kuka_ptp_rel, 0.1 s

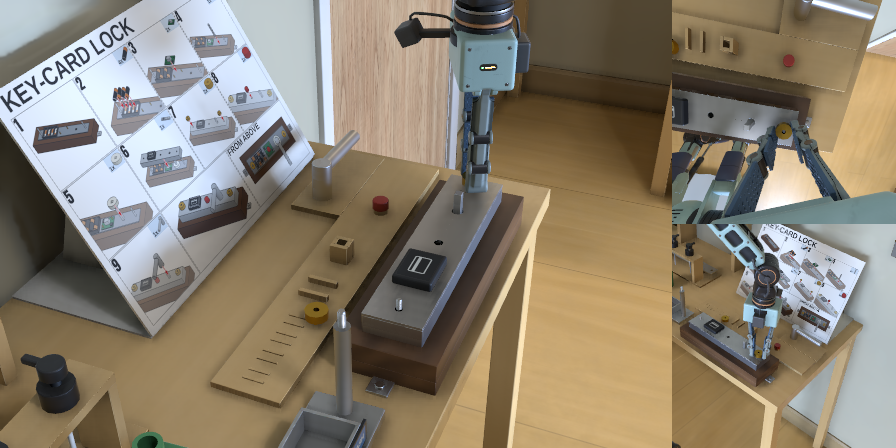R joints 39 36 -14 104 12 41 -74, 341 -374 92, 0 0 -100, 24 -97 0, 25. Torso joints 368. Base. Camera 282 591 668, 19 -80 -56, -98 -21 -3

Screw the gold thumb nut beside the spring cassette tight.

PTP_REL {A1 -3.29, A2 0.58, A3 -4.18, A4 -0.06, A5 3.33, A6 0.83, A7 10.54}
GRIP(17.0)
SET_torso({t1 -1.3})
